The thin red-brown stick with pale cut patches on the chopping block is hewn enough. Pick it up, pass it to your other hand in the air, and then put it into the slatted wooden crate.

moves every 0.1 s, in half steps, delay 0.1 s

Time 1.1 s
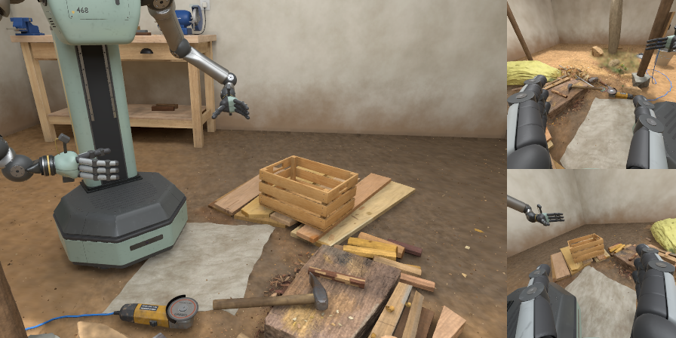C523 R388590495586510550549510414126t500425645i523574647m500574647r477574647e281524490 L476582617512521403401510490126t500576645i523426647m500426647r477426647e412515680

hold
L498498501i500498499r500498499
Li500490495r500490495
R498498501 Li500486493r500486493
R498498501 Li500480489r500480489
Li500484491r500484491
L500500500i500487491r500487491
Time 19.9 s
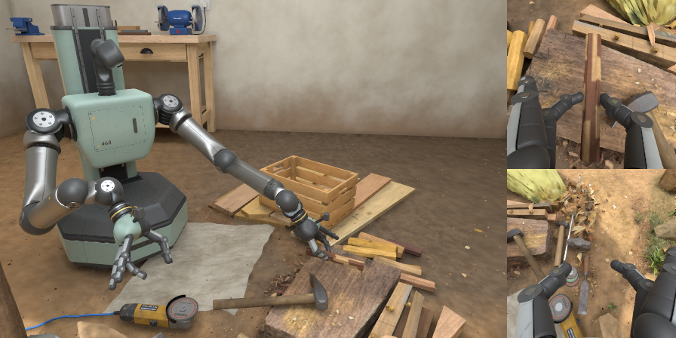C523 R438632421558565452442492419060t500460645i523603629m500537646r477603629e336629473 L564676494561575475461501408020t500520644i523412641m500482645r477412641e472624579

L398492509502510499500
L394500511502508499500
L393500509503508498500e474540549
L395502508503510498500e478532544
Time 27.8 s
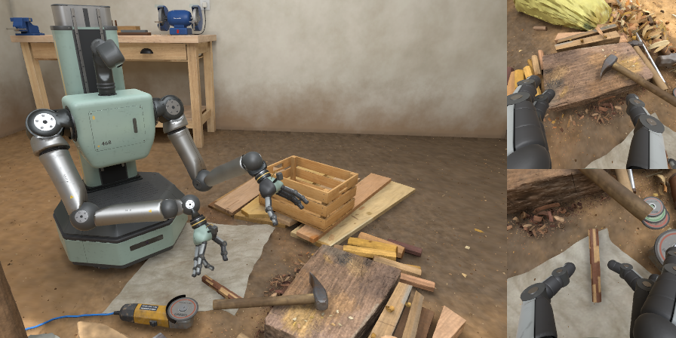C523 R467693502544582462435500424049t500466645i523603629m500533646r477595635e354646505 L532649517554566447423515438118t500568647i523422644m500432648r477422644e444652595

Lt500507497
Lt500504499
R498510501t500503500m500497500r500507494 Lt500503499
R494528501t500505500m500495500
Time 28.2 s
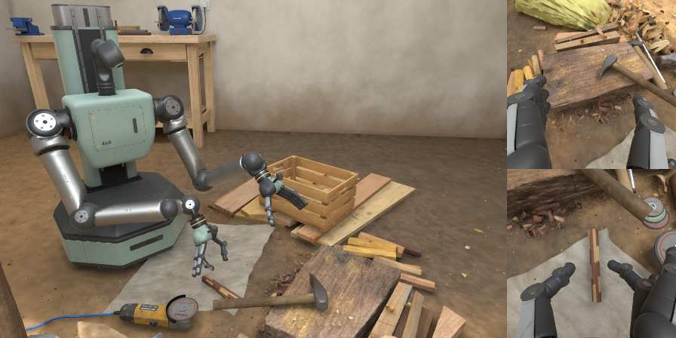C523 R467693502544582462435500424049t500466645i523603629m500533646r477595635e354646505 L532649517554566447423515438126t500576645i523426646m500426646r477426646e444652595

R489550502500502500500r500507494
R486566504t500505500m500496500e492510517
R489570505500502500500t500506499i500499501m500491498r500503497e493510519
R490566504t500501500i500500501m500499500r500503497e500506512
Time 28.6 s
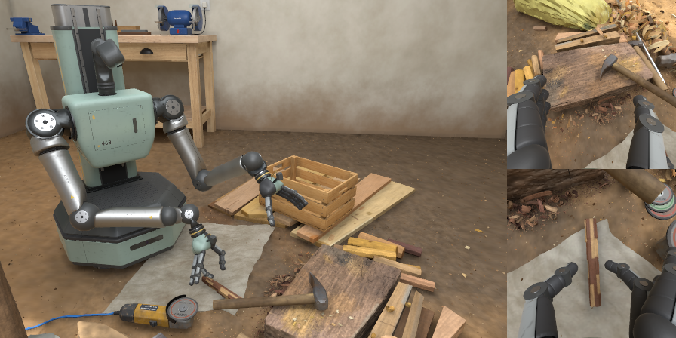C523 R465705503543582462434500425040t500470645i523603629m500528646r477600631e352647507 L532649517554566447423515438126t500576645i523426646m500426646r477426646e444652595

R496556500t500503499m500495499r500502498e505500504
R498546501t500500501m500503501e508496502
R499536503m500502501e510496501
R498526501i500501499e509496499
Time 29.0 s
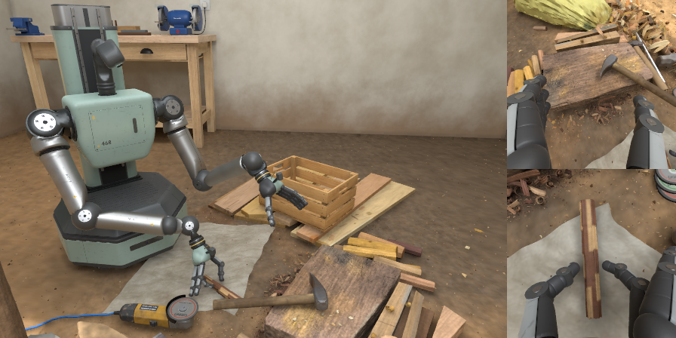C523 R464717503543582461434500425034t500473645i523601630m500525646r477599632e353647508 L532649517554566447423515438126t500576645i523426646m500426646r477426646e444652595

R500516500e506496501
Re503498501
L500498500
hold
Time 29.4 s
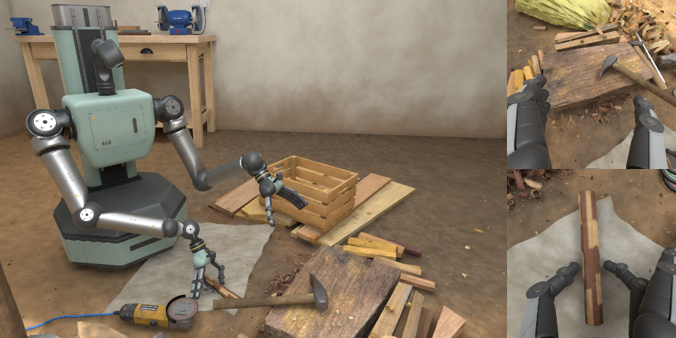C523 R464720503543582462434500425036t500472645i523601630m500526647r477599632e355646508 L532649517554566447423515438126t500576645i523426646m500426646r477426646e444652595

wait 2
Rt500503500m500498500r500503497
Rt500506500m500495500
Rt500509500m500491500
Rt500506500m500489500
Rt500506500m500495500
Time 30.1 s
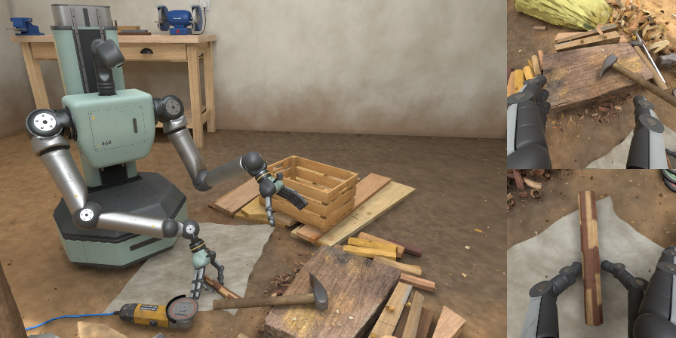C523 R464720503543582462434500425026t500478645i523601630m500521647r477599633e355646508 L532649517554566447423515438126t500576645i523426646m500426646r477426646e444652595

Rt500505498i500501499m500493497
Rt500515494i500499501m500480491r500501499
Rt500523489i500496504m500467482r500498502
Rt500525488i500493506m500464480r500495504
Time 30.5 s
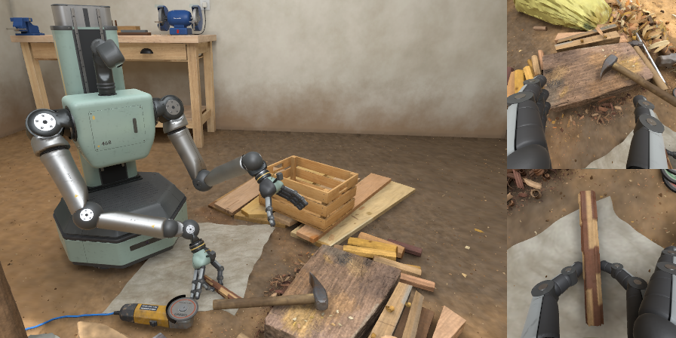C523 R464720503543582462434500425021t500480645i523600631m500519646r477598633e355646508 L532649517554566447423515438126t500576645i523426646m500426646r477426646e444652595

Rt500525488i500492506m500464480r500494504
Rt500524489r500494504
Ri500494504r500495504
Ri500494504r500493504
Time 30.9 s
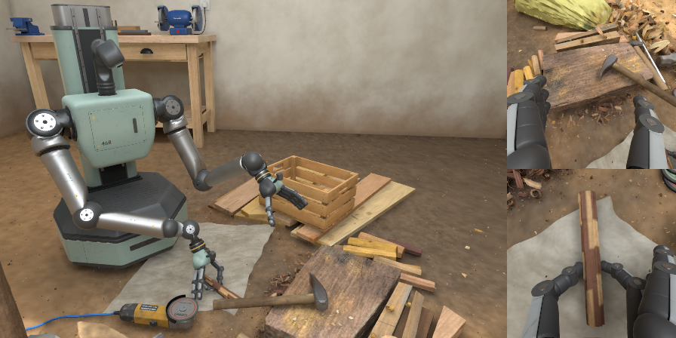C523 R464720503543582462434500425020t500481644i523592638m500519646r477591638e355646508 L532649517554566447423515438126t500576645i523426646m500426646r477426646e444652595

Ri500493504r500493504
Rr500495503
Ri500496502r500494503
R503498501i500495502r500494503
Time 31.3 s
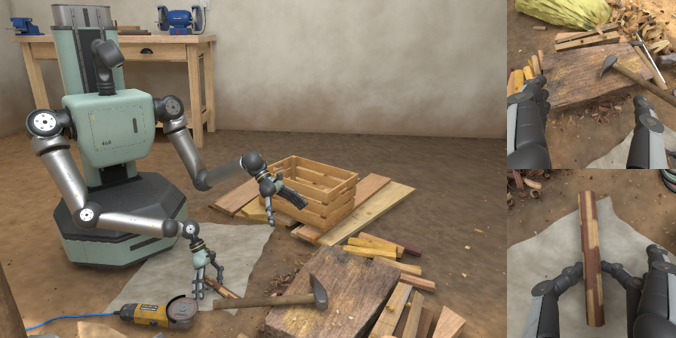C523 R464720503543582461434499425020t500481644i523585642m500519646r477588640e355646508 L532649517554566447423515438126t500576645i523426646m500426646r477426646e444652595

hold
Ri500495502r500493504
Ri500496502r500493504
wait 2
Le519494519
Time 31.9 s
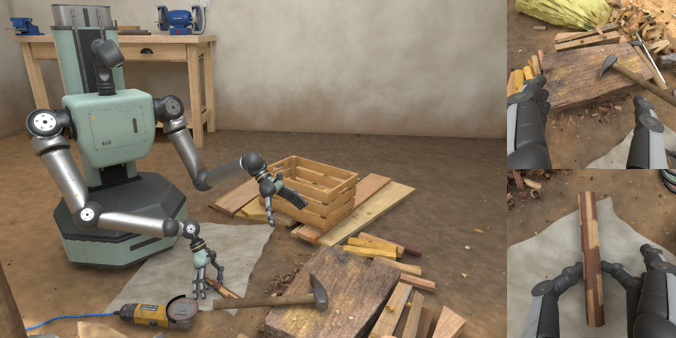C523 R464720503542582461434499425020t500481644i523578645m500519646r477586641e355646508 L532649517554566447423515438126t500576645i523426646m500426646r477426646e444652595

Le534488533
Le538486535
R500496500 L496496498500502500500t500498500i500503500m500502500r500503500e532486530
R500478500 L484492493497504502500t500495500i500506500m500506500r500506500e512494512
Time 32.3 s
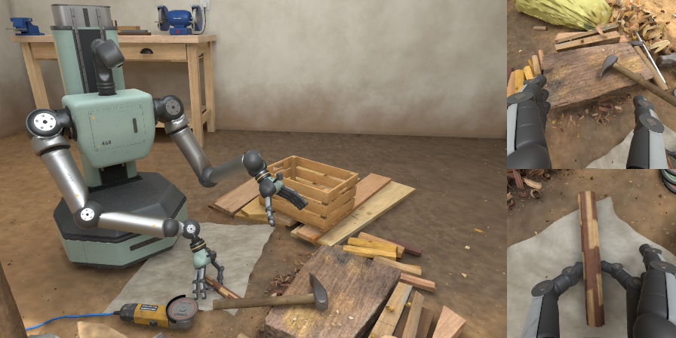C523 R464720503542582461434499425020t500481644i523578645m500519646r477585642e355646508 L532649517554566448423515438126t500576645i523426646m500426646r477426646e450650601

R500456500e484508500 L470484486492506502500t500492500i500509500m500509500r500509500e489504490
R498430497501500497500e477514500 L453478477488508503500t500490500i500510500m500510500r500510500
R497410495500498493500e471512492 L442472470486510504500t500490500i500511500m500510500r500511500
R495398484498494485500 L432470466486510504500t500491500i500511500m500511500r500511500
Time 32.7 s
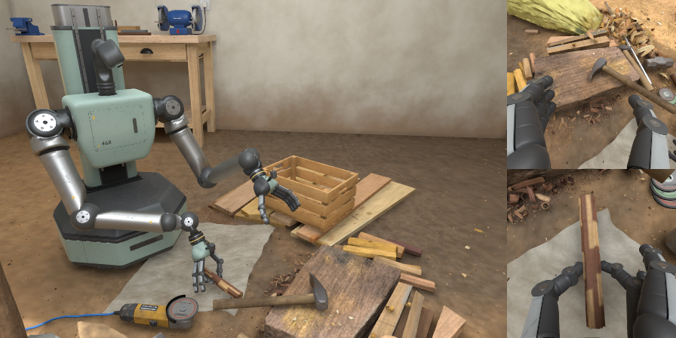C523 R464706503545581462434501425020t500481644i523578645m500519646r477580645e350648507 L522645512549562439419508442109t500565645i523438647m500438647r477438647e447652598

R489402474495492477500 L431468465483510503500t500493500i500511500m500511500r500511500
R485420467496490470500 L432470466483512503500t500494499i500511500m500512500r500511500
R484436463496486467500 L432468466483512503500t500493499i500512500m500512500r500512500e477506486
R483446461495486465500e430494454 L431468465484512505500t500493499i500512500m500512500r500512500e489504502
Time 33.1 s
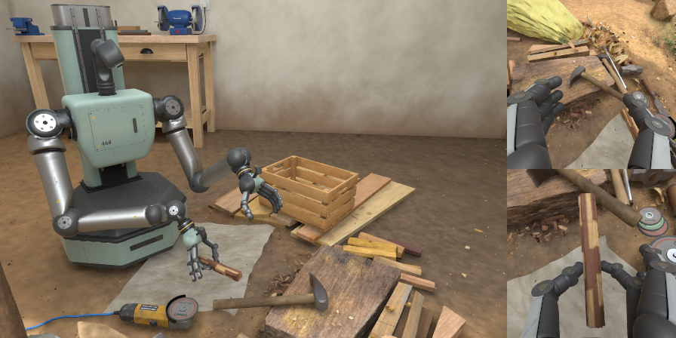C523 R462690497560571464440510420020t500481644i523578645m500519646r477580645e341649500 L509639505543556429415500448091t500558645i523450647m500450647r477450647e440653593

R483446461494486464500e431488453 L431470465484512505500t500491500i500512500m500512500r500512500e502504518
R483446461494486464500e434488461 L432472466484512505500t500491500i500511500m500511500r500511500e510504531
R484448463495486465500e438488468 L432472466483512506500t500490500i500505500m500505500r500505500e509504534
R485448460495486465500 L431468465482512504500t500490500i500504500m500504500r500504500e501504525
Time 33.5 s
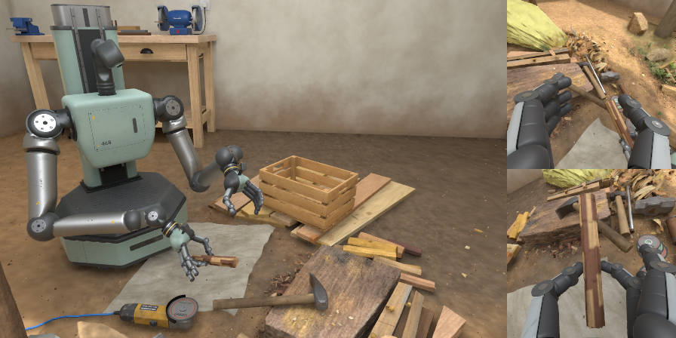C523 R459678488580551469454521414020t500481644i523578645m500519646r477580645e326647491 L494633497535548420411491456069t500550645i523463647m500463647r477463647e440654596

R485450460495486465500 L431470465483512503500t500490500e499504522
R485448460494484464500 L431470465483512503500t500490500m500502500e499504517
R484450463494484464500 L432470466483512503500t500495500i500504500m500505500r500504500e499504517
R484450458494486464500 L430470466482512504500t500499500i500501500m500501500r500501500e497504514
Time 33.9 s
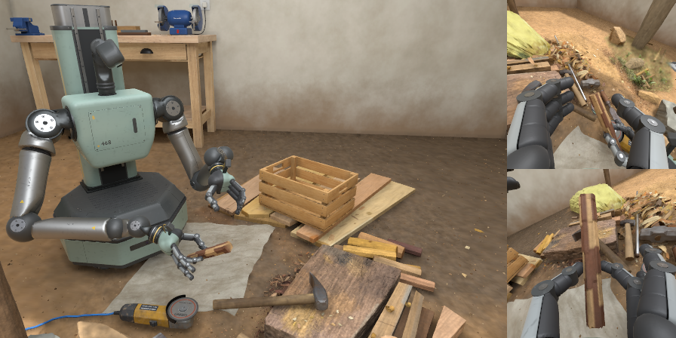C523 R456666480594527478470528409020t500481644i523578645m500519646r477580645e314643485 L479627488527538411408484465056t500539645i523465647m500465647r477465647e440655600

R485450460495486465500 L432470466482512504500t500498500e490504506
R486448462495486465500 L435472467484510505500t500497500e489504502
R486448462495486465500 L439474469486510504500e495502503
R486448462494486464500 L449478475488510503500e496504500
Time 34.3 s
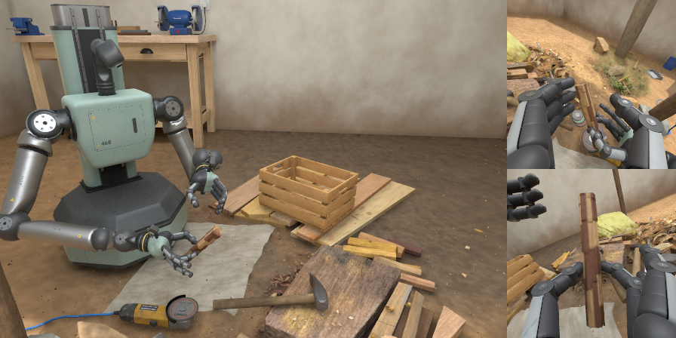C523 R453655471599501488488531406020t500481644i523578645m500519646r477580645e307640481 L464620480518528406406477475053t500537645i523466647m500466647r477466647e439656602

R487450463495486465500 L460482480488508503500e498502501
R489454467496486470500 L469486484491504501500e497502499
R491458470495488473500 L478490490494504501500e493502497
R495470480496492479500 L488492496e493502497
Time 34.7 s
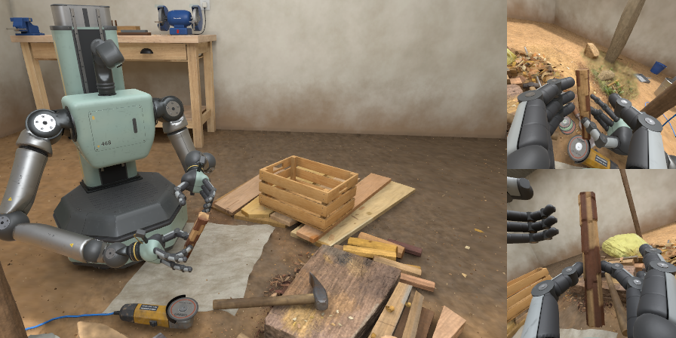C523 R451644463597477498505528404020t500481644i523578645m500519646r477580645e307639480 L456617476513521403405474481052t500536645i523466647m500466647r477466647e438656602

R495482489499496487500
R496490493
R499494498501500497500
hold
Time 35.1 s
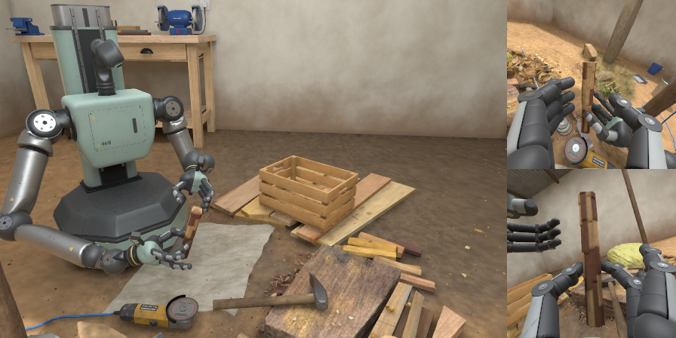C523 R450641461595469501510527404020t500481644i523578645m500519646r477580645e310639480 L455616476512520403405473483052t500536645i523466647m500466647r477466647e438656601

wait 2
R500498500
hold
L500500500
hold
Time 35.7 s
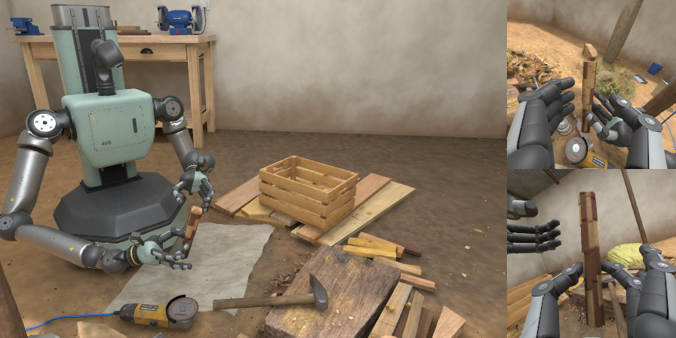C523 R450641461595469501510527404020t500481644i523578645m500519646r477580645e310639480 L455616476512520403405473483052t500536645i523466647m500466647r477466647e438656601

hold
hold
L502504485t500496500i500503500m500504500r500503500
L507510465t500495500i500505500m500505500r500505500e509494485
L510512454t500495500m500505500e514492477
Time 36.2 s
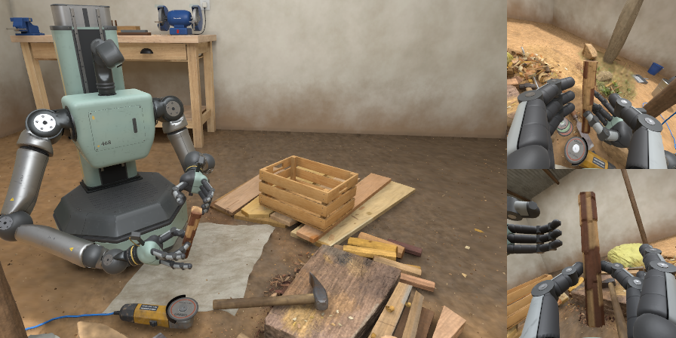C523 R450641461595469501510527404020t500481644i523578645m500519646r477580645e310639480 L455617474512520403405473483051t500535645i523467647m500467647r477467647e437656600

L510512452498500501500i500501500m500502500r500501500e505492469
L507512454t500489498i500505499m500506499r500505499e497494469
L505510459t500499500i500501500m500501500r500501500
L503506470500498500500t500492498i500505499m500505499r500505499
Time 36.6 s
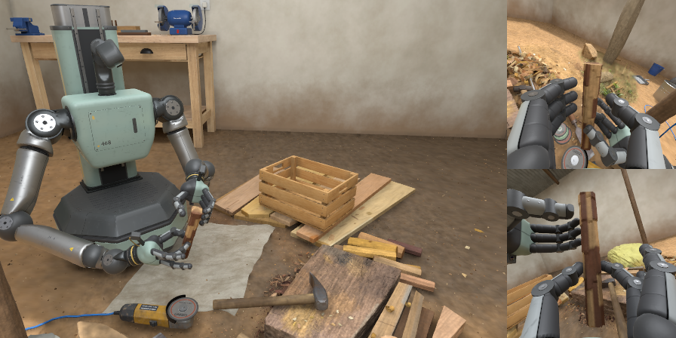C523 R450641461595469501510527404020t500481644i523578645m500519646r477580645e310639480 L458620464512520403406472483041t500530645i523470647m500471647r477470647e439654595

L502504480t500502500i500500501m500499500r500500501
L501502490
hold
hold
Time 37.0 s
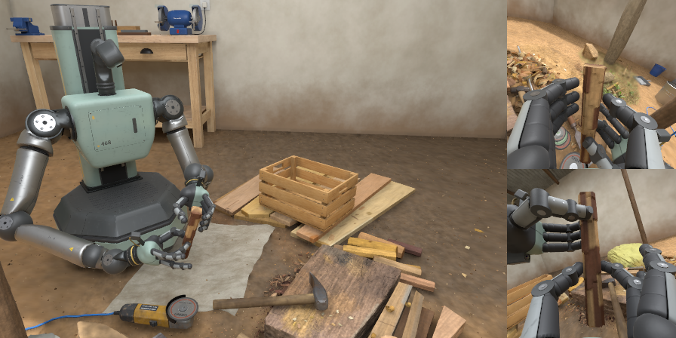C523 R450641461595469501510527404020t500481644i523578645m500519646r477580645e310639480 L458622459513520403406472482036t500527644i523473647m500473646r477473647e438654591

Lt500499500i500503499m500501500r500503499
Lt500496500i500506499m500504500r500506499
hold
Li500505500m500504500r500505500
Lt500496500i500504500m500504500r500504500
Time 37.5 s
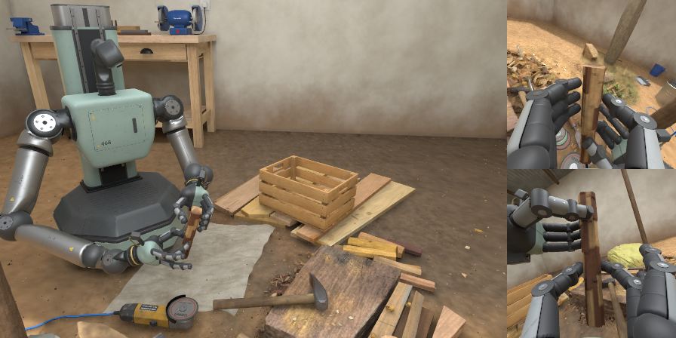C523 R450641461595469501510527404020t500481644i523578645m500519646r477580645e310639480 L458622459513520403406472482032t500525644i523477646m500476646r477477646e438654591

Li500504500m500504500r500504500
Lt500496500i500505500m500504500r500505500
Lt500502500i500499500m500504500r500499500
Li500499500m500505500r500499500
Lt500491498i500504499m500503499r500505499
Lt500480493i500510497m500507497r500511497
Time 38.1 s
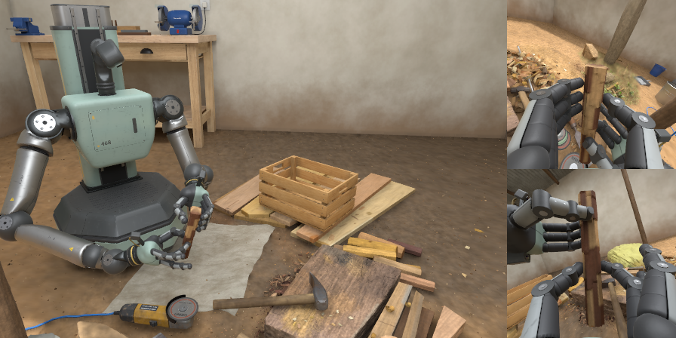C523 R450641461595468501510527404020t500481644i523578645m500519646r477580645e310639480 L458622459513520403406472482027t500525645i523479647m500480647r477479647e438654591

Lt500473489i500514495m500511496r500514495
Lm500512496
Li500514496m500513496r500514496
hold
hold
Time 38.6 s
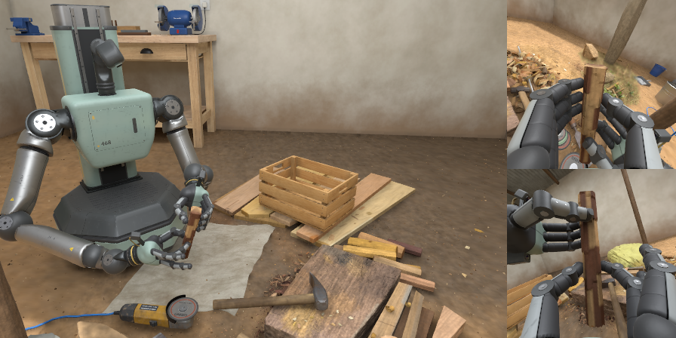C523 R450641461595469501510527404020t500481644i523578645m500519646r477580645e310639480 L458622459513520403406472482023t500522644i523481646m500481646r477481647e438654591

Rt500513495m500480492
Rt500501500m500499500
Rt500499500m500501500
hold
Rt500499500
Rm500500499
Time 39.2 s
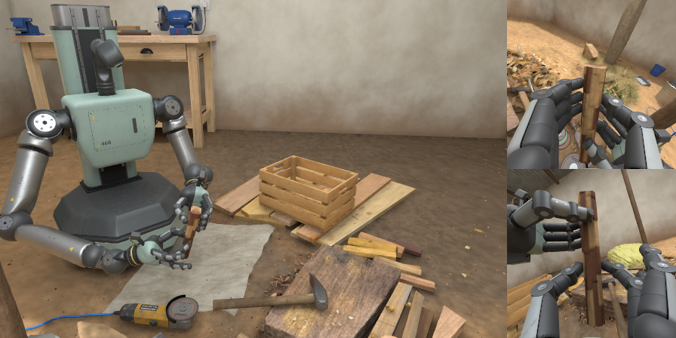C523 R450641461595468501510527404025t500479645i523578645m500521647r477580645e310639480 L458622459513520403406472482023t500522644i523481647m500481646r477481647e438654591

Rt500495500i500502499m500504500r500501499
Rt500490500i500513493m500509500r500512493
Rt500490500i500514492m500509500r500514492
Rt500494500i500516490m500505500r500516490
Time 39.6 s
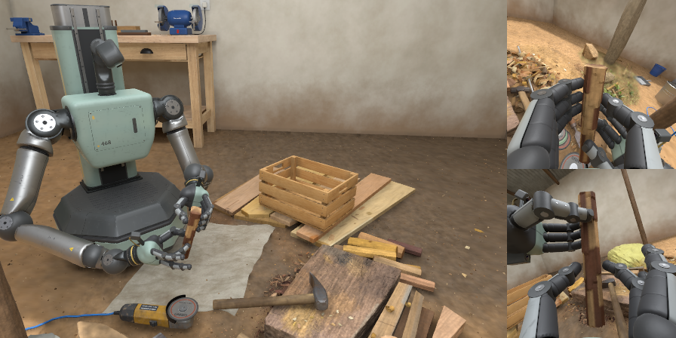C523 R450641461595468501510527404035t500474645i523584642m500526646r477585642e310639480 L458622459513520403406472482023t500522644i523481647m500481646r477480647e438654591

Ri500513491r500512491
Ri500510493r500509493
R488504500t500496500i500508494m500503500r500506494 L506490501
R468510501t500493500m500507500 L517476501
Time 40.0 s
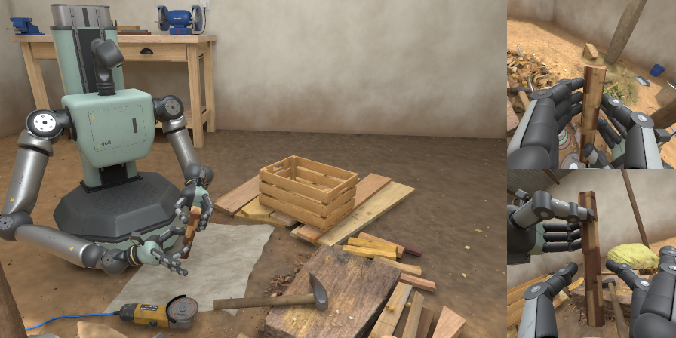C523 R450641461595468501510527404042t500470645i523599632m500530646r477600632e310639480 L458622459513520403406472482023t500522644i523481647m500481646r477480647e438654591

R442516498499502503500t500489500m500510500 L534458502
R421520494498504508500t500488500i500501499m500512500 L547442504
R418518489499508517500t500487500m500512500r500502498 L563438511502498499500
R434510484499512524500t500487500m500512500 L577444523505492497500
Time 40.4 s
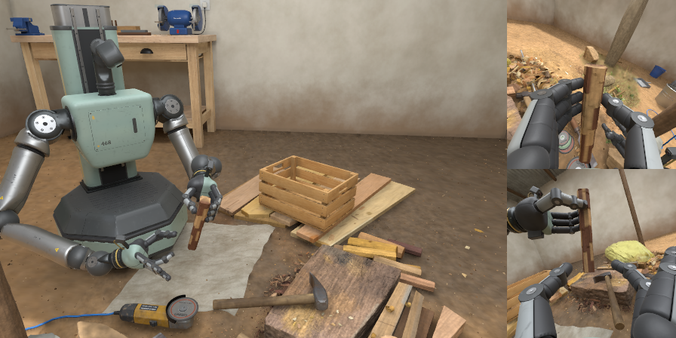C523 R434646459597475498504527404066t500458645i523602629m500542647r477598634e294636480 L469611460513520403406473481023t500522644i523481647m500481646r477480647e446648585

R450504484496516528500t500488500m500511500r500502498e436454483 L587462538509486495500e555468502
R455502483497516530500t500491500 L590482551512482493500
R457502484497516530500 L588500559513480490500
R457502484497516530500 L587504562513478490500
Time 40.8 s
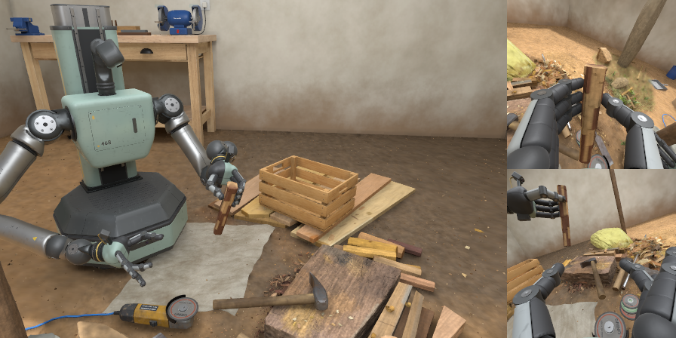C523 R425647455599494488489525404087t500447645i523603629m500552647r477596635e283628478 L486606468525526407407479470023t500522644i523481647m500481646r477480647e455644587

R461502486498514527500 L585508563512478493500
R467500488499512524500 L585508563512478493500t500477490i500514494m500513495r500515494e527490537
R473500491500510519500 L587508562513476490500e528488539
R481500493498508513500 L586506560513476490500e526488538
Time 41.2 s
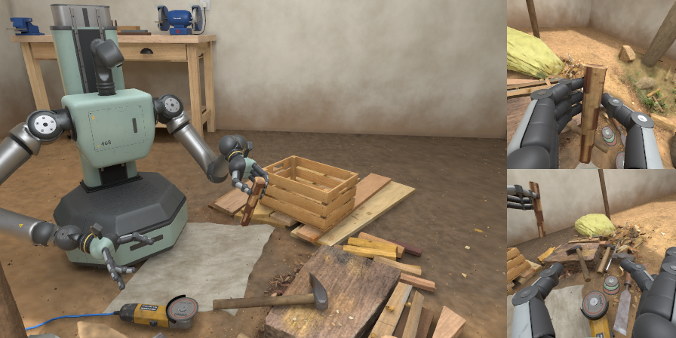C523 R416648452596514477475520405089t500446645i523603629m500552647r477596635e274619476 L505608482541532415413488453023t500522644i523481646m500481646r477481647e460642594

R490500495498504508500 L583508562514478492500e522488536
L582506569514478492500e523486538
R498496501500500500500 L576506571514478492500e521488539
L575506576516478492500e520486537
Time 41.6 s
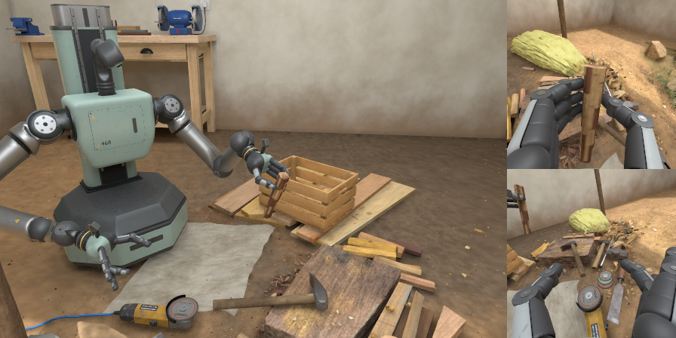C523 R414649451595519475472518406089t500446645i523603629m500552647r477596635e272616475 L524610497557537427421499438023t500522644i523481646m500481646r477481647e466639603

R501498502 L570506579517480494500e517486536
L567506583516480495500e516486537
L562506586516480495500e510492531
L557502589516480495500e496506512
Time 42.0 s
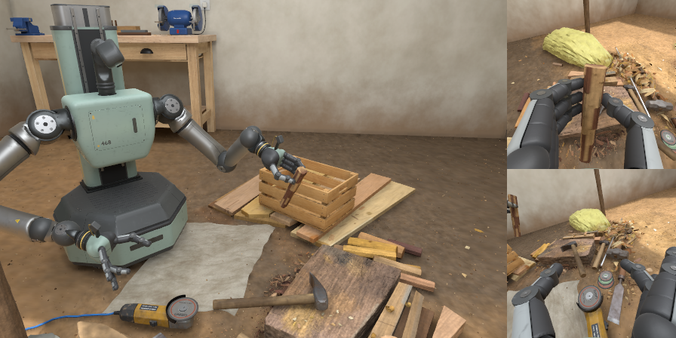C523 R414648451595518475472518406089t500446645i523603629m500552647r477596635e272616476 L541612517570542443433512427023t500522644i523481646m500481646r477481647e470636613

L552502592518480496500
L548504593520480497500
L545502597518482498500
L545504597518482498500
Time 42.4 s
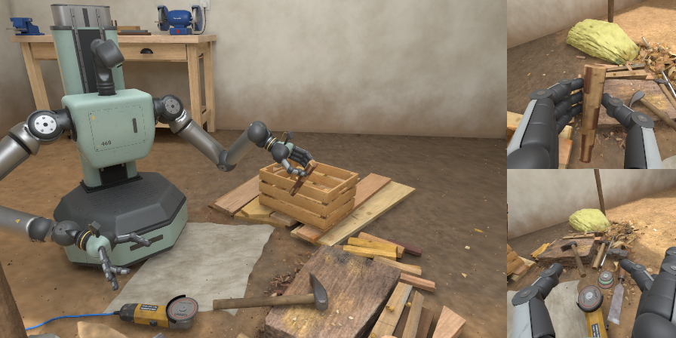C523 R414648451595518475472518406089t500446645i523603629m500552647r477596635e272616475 L551613536578547458443523421023t500522644i523481646m500481646r477481647e469637615

L541504594518482498500e509488530
L539504598518482498500e508488533
L537506599519482500500e505490532
L534510601517482501500e501492532
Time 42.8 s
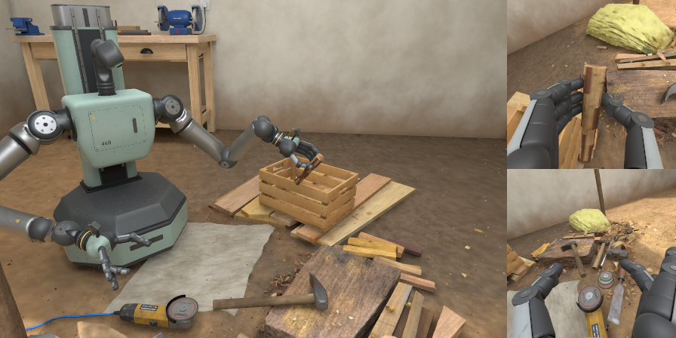C523 R414648451595518475472518406089t500446645i523603629m500552647r477596635e272617475 L560615558583550475454534418023t500522644i523481646m500481646r477481647e470635621

L528508603517482501500e499492533
L523512603517484501500e495494534
L519510603517484501500e490502530
L515512606517484504500e487510524
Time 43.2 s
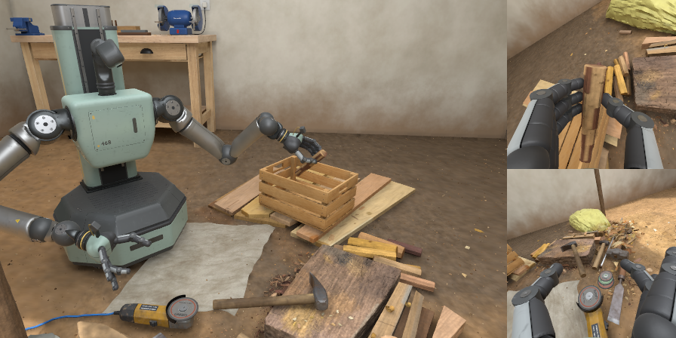C523 R414648451595518475472518406089t500446645i523603629m500552647r477596635e272616476 L566618580584554492464544418023t500522644i523481646m500481646r477481647e470634629

L512514603517484504500
L507514604515484505500
L504514606515486505500
L504516606515486505500
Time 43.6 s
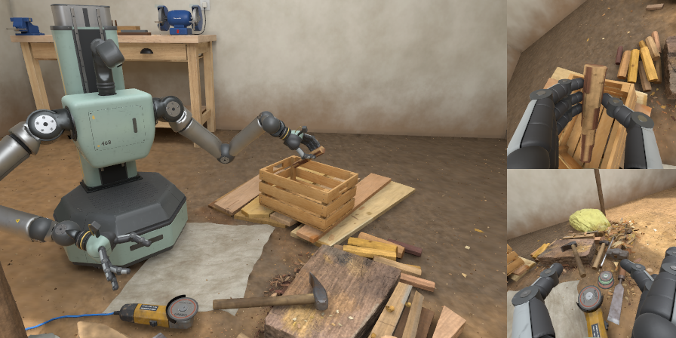C523 R414648451595518475472518406089t500446645i523603629m500552647r477596635e272616476 L568621604582556507471552420023t500522644i523481646m500481646r477481647e466635635

L503516597515486505500
L501514586514488503500e490478560
L501508567511490503500e494476555
L501504548507492503500e495484534
